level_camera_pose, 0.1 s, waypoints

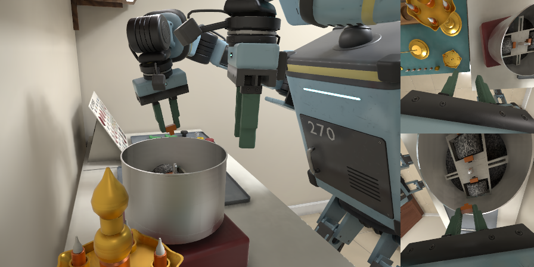R -70 172 655, 16 96 22, -91 23 -35, 25. L 65 113 385, 0 100 0, 0 0 100, 40. Base. Camera 1261, 1 28 96, 100 -2 0
R482543414516596522409523465025 L516528346500600500500500600040 B500500500

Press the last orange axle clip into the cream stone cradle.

R481554407515596522411523461000 L516529346500600500499500600040 B500501500
